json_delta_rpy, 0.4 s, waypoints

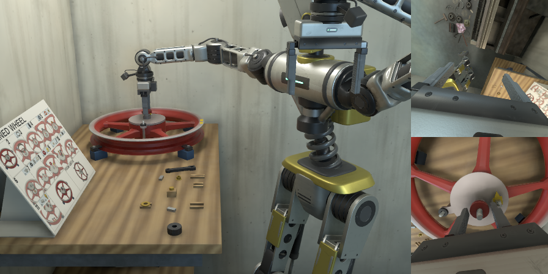R 294 -679 144, 0 0 -100, -50 -86 0, 50. L 340 350 433, 0 0 -100, 89 -46 0, 110. Base. Camera 930 961 616, -46 -83 -32, -87 49 -1

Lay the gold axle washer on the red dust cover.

{"right": {"position": {"x": 9.2, "y": 21.1, "z": 57.3}}, "left": {"position": {"x": -0.1, "y": 0.1, "z": 0.0}}, "base": {"forward": 0.1, "left": 0.0, "turn_left": 0.0}}
